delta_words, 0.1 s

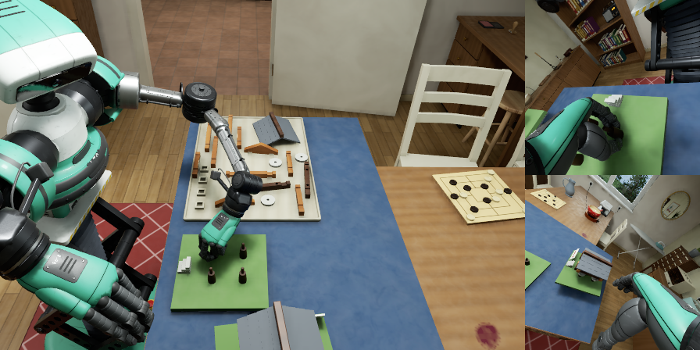R -204 514 309, 0 100 0, 99 0 -13, 96, tips 15 -12 123, 21 106 124, 4 106 125, -13 107 122, -28 104 102. L -108 874 711, -3 100 0, 69 2 72, 17, tips 15 -29 125, 24 -60 126, 7 -61 125, -10 -43 56, -22 -42 51. Base. Camera 915, 2 64 76, 100 -3 0

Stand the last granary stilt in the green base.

R right 0 L right 0 open 14t500506500i500490499m500492500r500501504l501502502 B500500500
